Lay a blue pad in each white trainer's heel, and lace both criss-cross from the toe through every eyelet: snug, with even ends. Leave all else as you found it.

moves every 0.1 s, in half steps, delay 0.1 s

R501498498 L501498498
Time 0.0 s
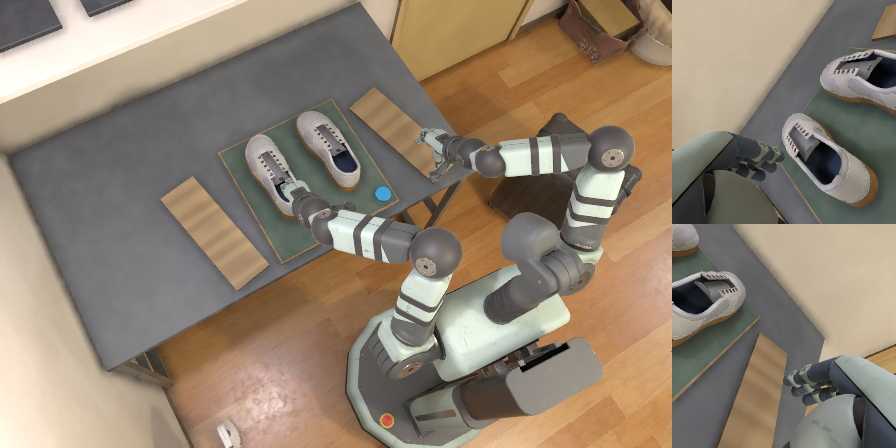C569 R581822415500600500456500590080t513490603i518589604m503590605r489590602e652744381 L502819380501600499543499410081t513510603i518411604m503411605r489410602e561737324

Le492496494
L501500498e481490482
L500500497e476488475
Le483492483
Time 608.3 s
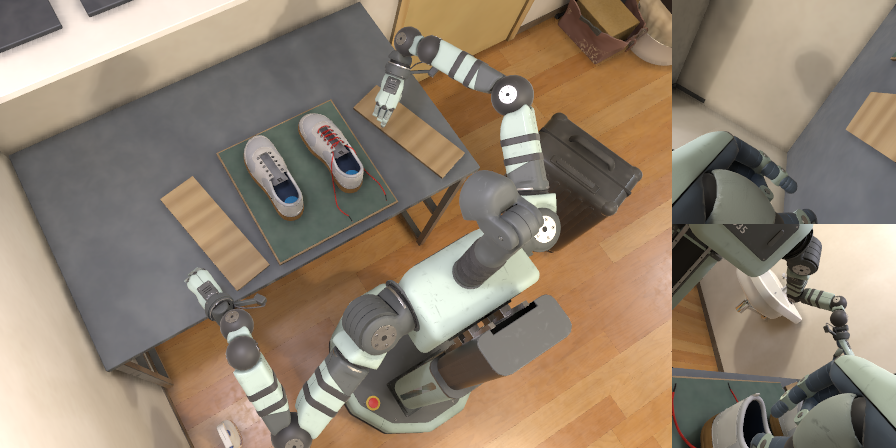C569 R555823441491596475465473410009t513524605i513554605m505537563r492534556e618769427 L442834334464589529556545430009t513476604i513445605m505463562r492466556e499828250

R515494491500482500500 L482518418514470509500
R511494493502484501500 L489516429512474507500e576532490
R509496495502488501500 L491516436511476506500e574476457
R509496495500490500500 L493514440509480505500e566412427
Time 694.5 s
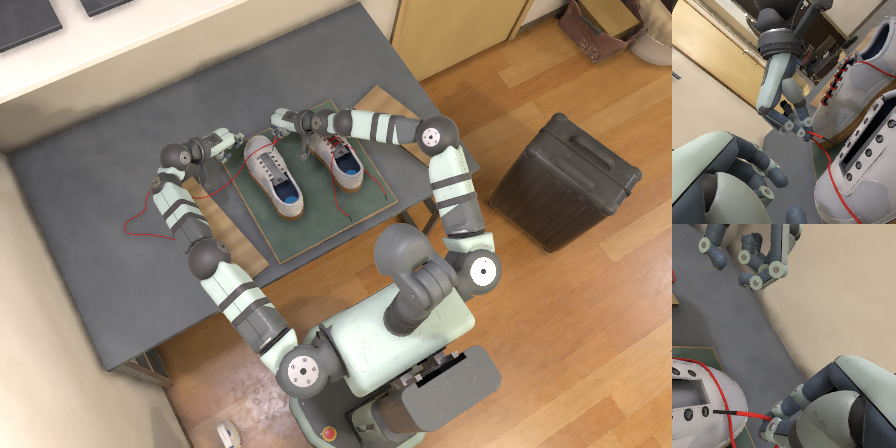C569 R484844440478597506417478552000t512535605i515542605m505537556r492535550e575771400 L458835423523595519434530431010t514477590i514445591m505464562r492466555e455792335

R496510502503510500500
R500512500
hold
R501502498
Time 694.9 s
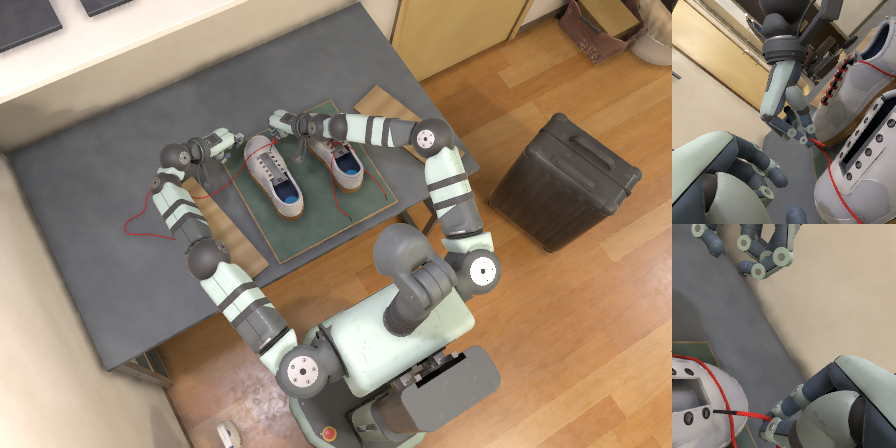C569 R483847441479597508420478556000t512535605i515542605m505537556r492535550e573772400 L457835423524595519434530431010t514477590i514445591m505464562r492466555e455792335

hold
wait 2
R503500497
R501500496
R501502496
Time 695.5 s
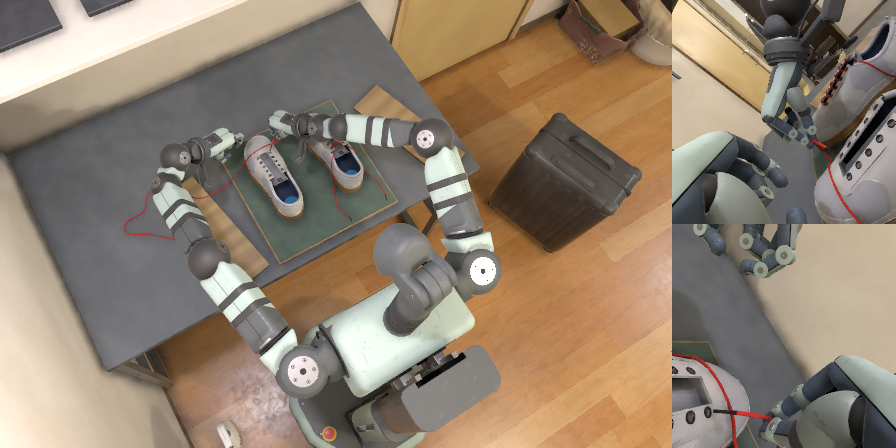C569 R483847441479597508420478556000t512535605i515542605m505537556r492535550e572773400 L457835423524595519434530431010t514477590i514445591m505464562r492466555e455792335

hold
R501502496
hold
R501502493
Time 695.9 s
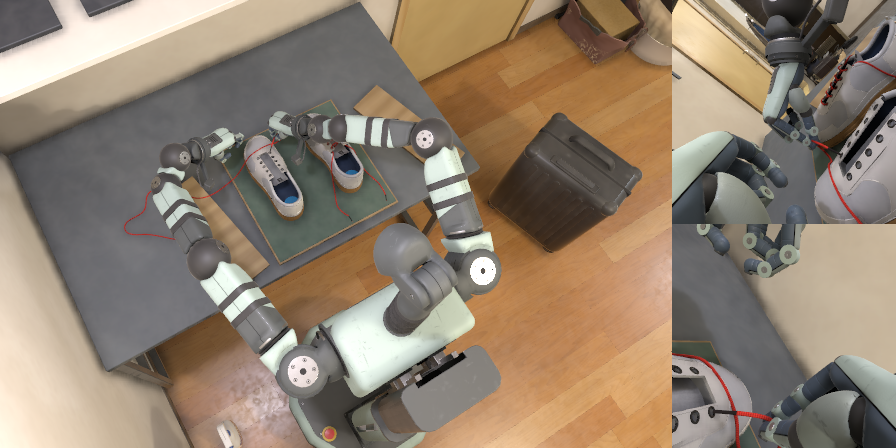C569 R482848440479597508420478556000t512535605i515542605m505537556r492535550e572773400 L457835423524595519434530431010t514477590i514445591m505464562r492466555e455792335

R501504493
R499506492
R499506492
hold
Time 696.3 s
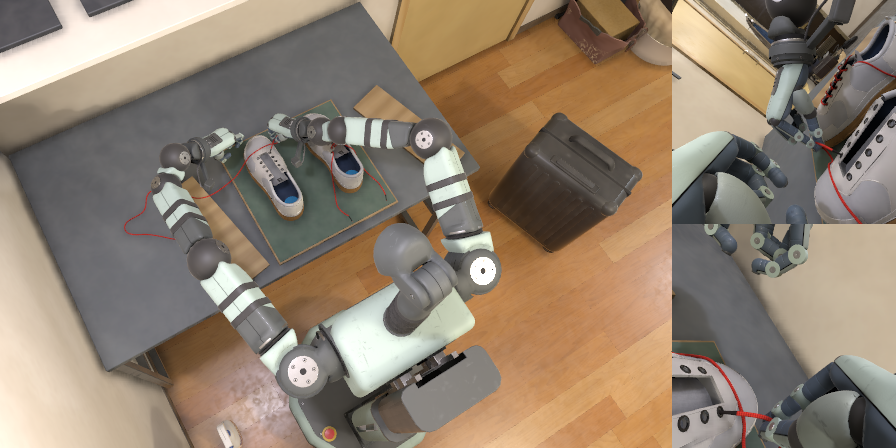C569 R482849439479597508420478556000t512535605i515542605m505537556r492535550e572773400 L457835423524595519434530431010t514477590i514445591m505464562r492466555e455792335

hold
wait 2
R501500498500496500500 Lt500497500i500503500
R501502498500492500500 Lt500495500i500505500
R502506501500482500500
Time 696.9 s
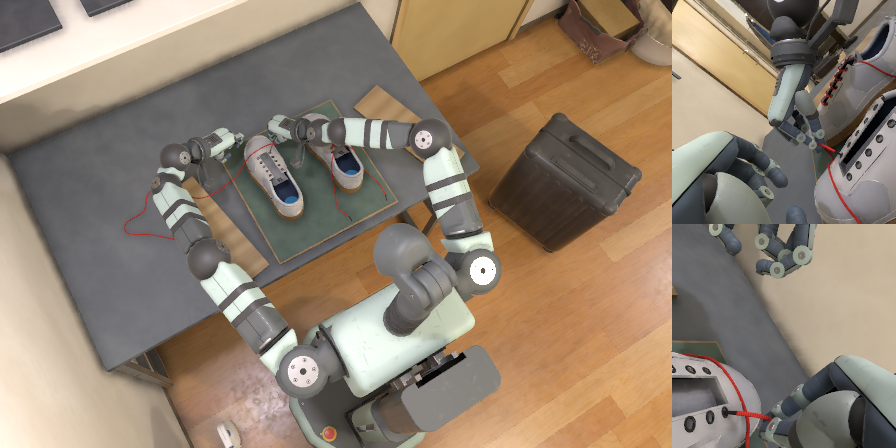C569 R482849438478597508420478555000t512535605i515542605m505537556r492535550e572774400 L457835423524595519434530431009t514476590i514445591m505464562r492466555e455792335

R497508503502474501500 L505498497i500505500
R497510503500470503500 L512498495499496502500i500503500
R497512503499468502500 L522498489497490500500t500499500
R499510502499468502500 L534496481497480500500t500499500i500501500
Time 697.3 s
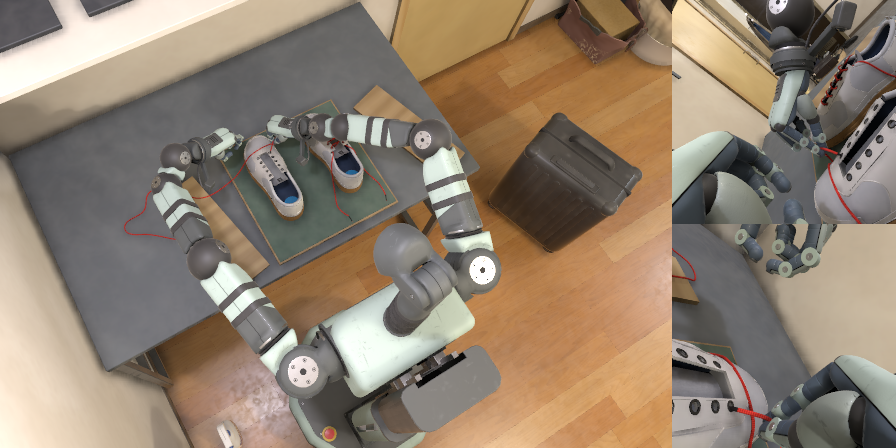C569 R481851439477597506413477544000t512535605i515542605m505537556r492535550e572777401 L458835423523595519434530431002t514472590i515450592m505464562r492466555e455790335

R497508500502470501500 L542496475494472501500t500501499i500502499
R500506500502478501500 L544496472492466504500t501498499i501504498m500500499r500500499
R500504500500486500500 L547498471492464504500t500498500i500501500m500500501r500500501
L550498471492462504500t500498500i500501500m500499500r500500499
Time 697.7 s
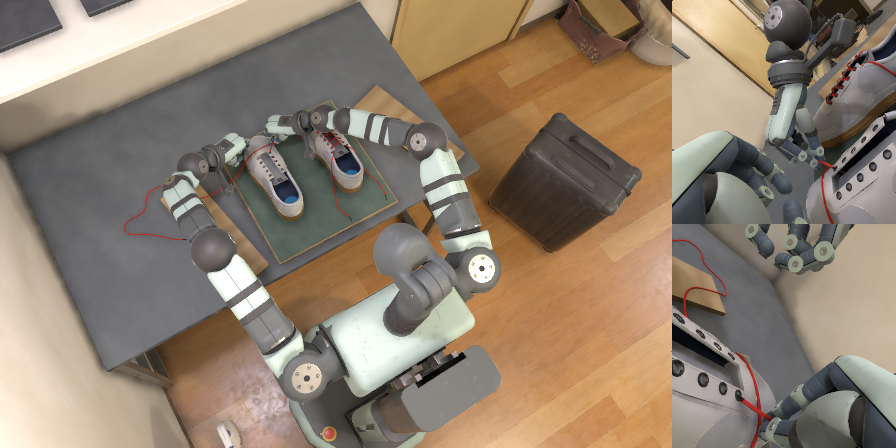C569 R480853440476597500405476523000t512535605i515542605m505537556r492535550e572782402 L466835419519596520448527419000t514471590i516453591m505464562r492466555e462767333

L550500471490462502500t500500501i500498501m500500501r500500501
L550500471490464502500t500500501
L551500472493464502500
L551498472493464502500
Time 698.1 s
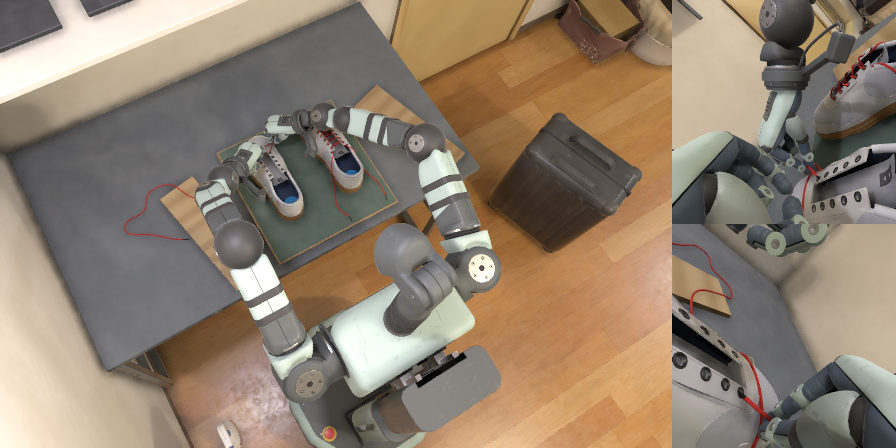C569 R480854440476597499405477520000t512535605i515542605m505537556r492535550e571783402 L475835414512598518471520406000t515470590i516452592m505464562r492466556e476751331

L550502474492466504500
L546512476492468504500e560480500
L541528479493472502500e537494505
L526542485496482502500e503512513
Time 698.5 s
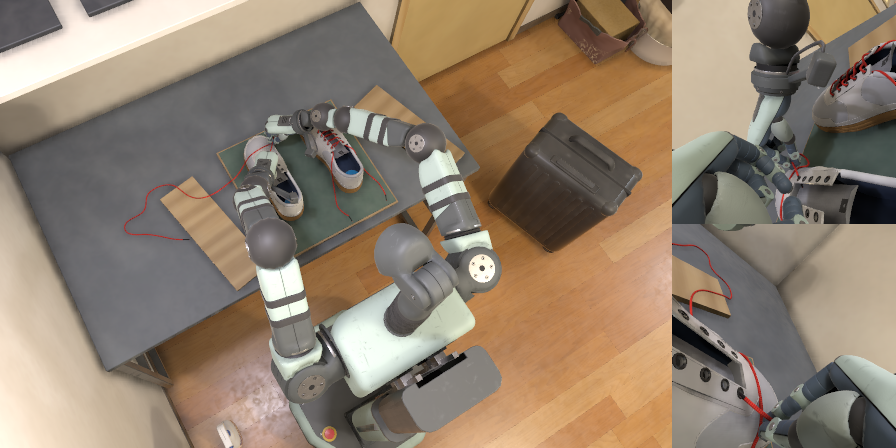C569 R480853440476597499405477520000t512535605i515542605m505537556r492535550e571783402 L485836408505599515496515401000t515470591i516452592m505464563r492466556e490743329

L510550490e476526519
L502544491
L502532491
R501496493 L506522489500500500500
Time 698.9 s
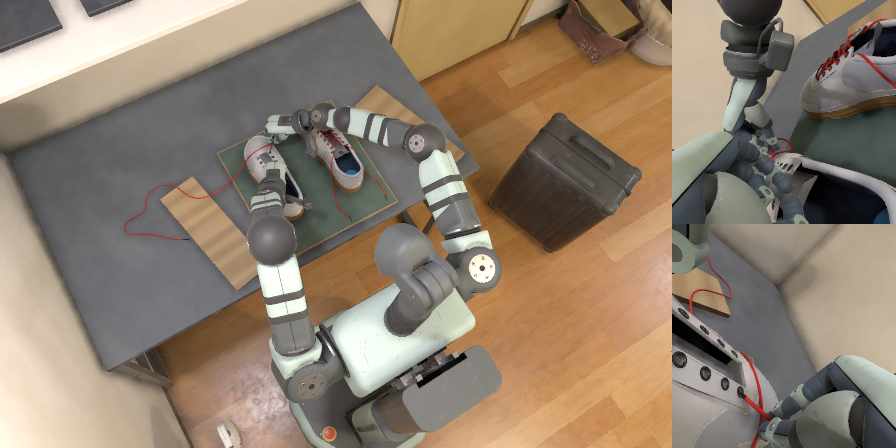C569 R480854440476597499405477520000t512535605i515542605m505537556r492535550e571783402 L488846406504599513504513401000t515470591i516452592m505464563r492466556e489746332

R500496487 L508518491
R500496484 L504510493
R499498486 L500504497
R499498492
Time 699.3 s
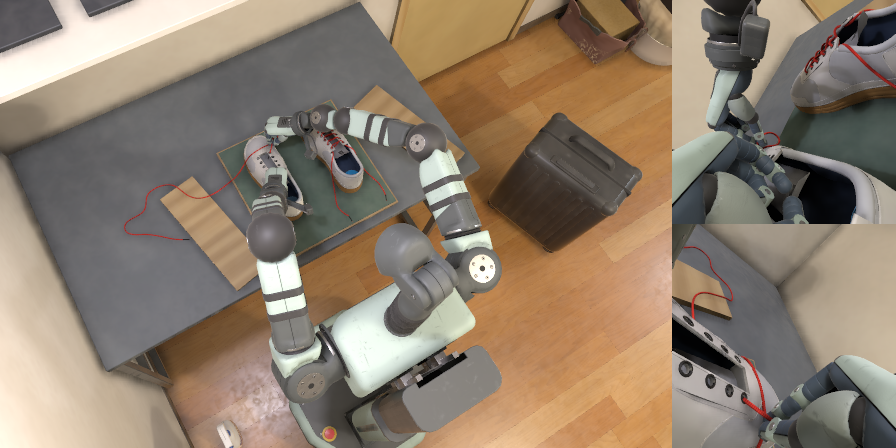C569 R480853438476597499405477520000t512535605i515542605m505537556r492535550e571782402 L489850405504599513504513401000t515470591i516452592m505464563r492466556e489748333

L500496500
L499488502
L496476505
L495464506
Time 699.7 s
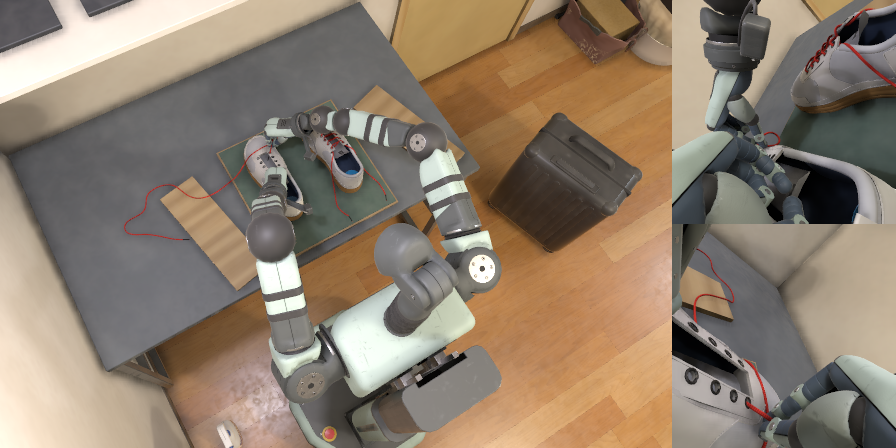C569 R480853437476597499405477520000t512535605i515542605m505537556r492535550e571782402 L489849405504599513504513401000t515470591i516452592m505464563r492466556e489748333

L495456506
L488446508501508498500
L477442512504516498500
L460460517507526498500
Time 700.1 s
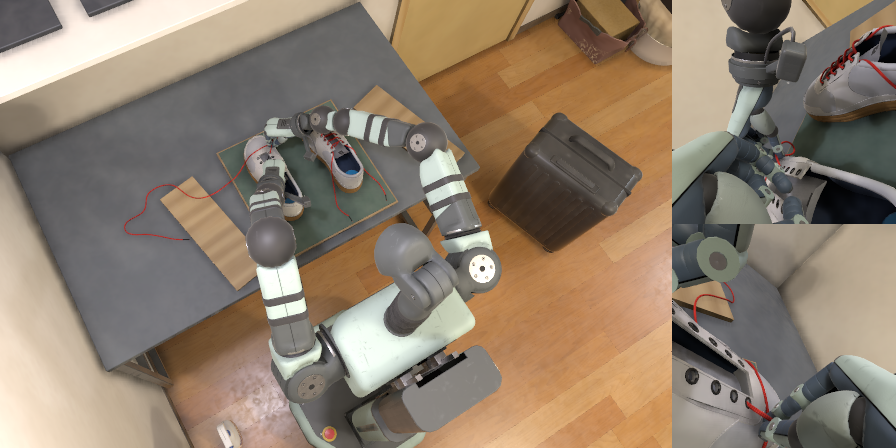C569 R480853437476597499405477520000t512535605i515542605m505537556r492535550e571782402 L488841407504599513502513401000t515470591i516452592m505464563r492466556e488744329

L451482519507534498500
L447498521508538496500
L447500524508540496500
L447500524508538496500
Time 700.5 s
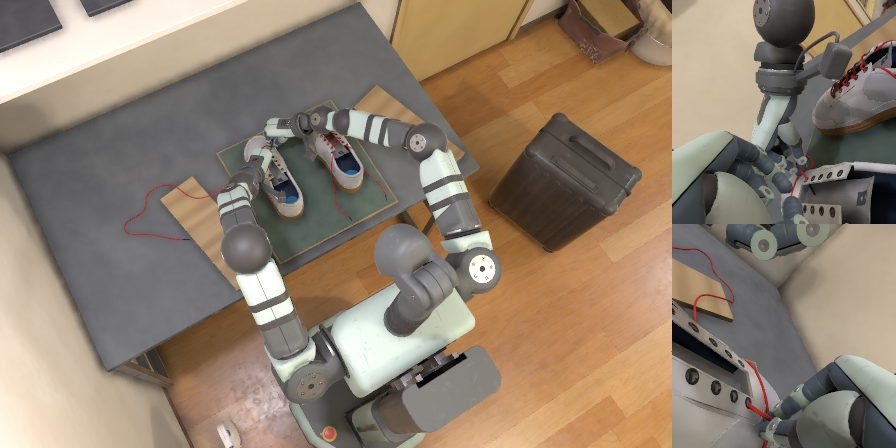C569 R480853437476597499405477520000t512535605i515542605m505537556r492535550e571782402 L479835412509598517480518404000t515470591i516452592m505464563r492466556e476748328

L450498523508538496500
L451498522510538498500
L451500522510538498500
L454500524508538496500
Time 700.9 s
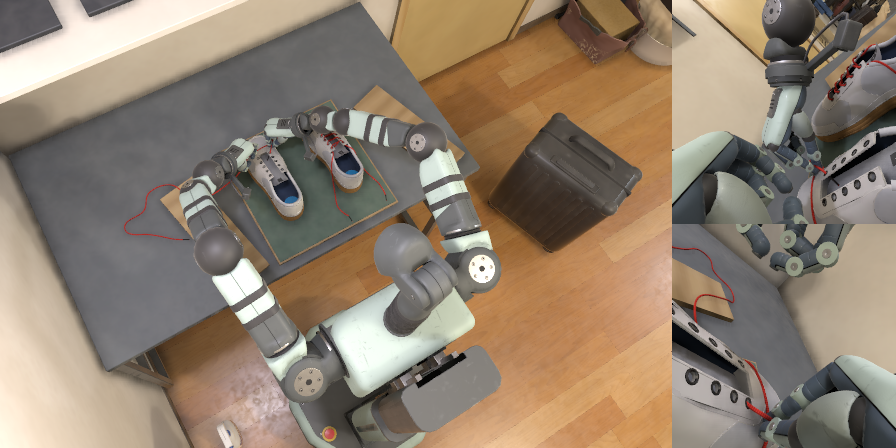C569 R480853437476597499405477520000t512535605i515542605m505537556r492535550e571781402 L469835416516597518458524412000t515470591i516452592m505464563r492466556e463761330

L458498522508534496500
L466498516507526498500e473624517
L474498507506516499500e488594511
L486496501503508500500e498558509
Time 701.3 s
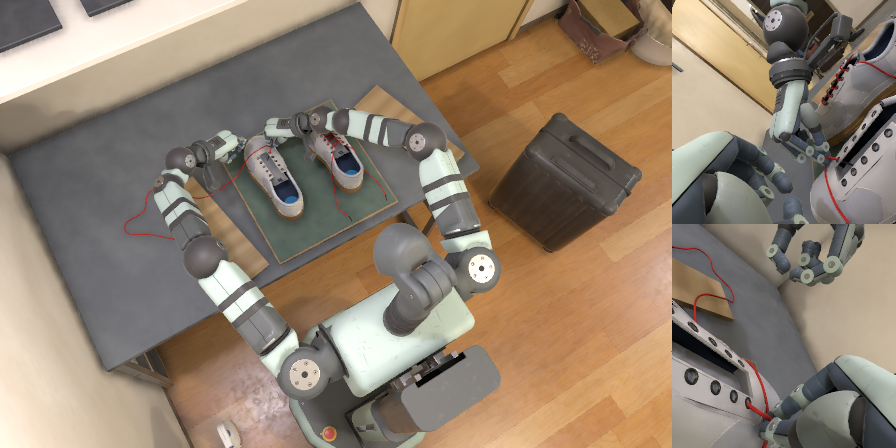C569 R480853437476597499405477520000t512535605i515542605m505537556r492535550e571781402 L459835422523595519436530429000t515470591i516452592m505464563r492466556e454785334

hold
hold
hold
hold
